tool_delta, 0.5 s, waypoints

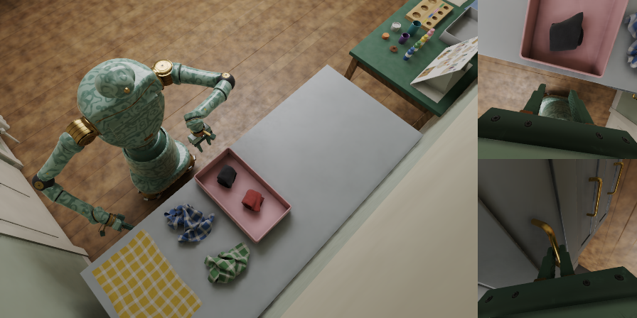R -562 1660 328, 74 64 -20, -49 72 49, 10. L -168 1367 681, 14 98 -14, -71 0 -70, 45. Base. Camera 2322, 0 91 41, 100 0 0

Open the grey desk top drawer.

R442629379499499498490 L499500499500500500500 B500500500
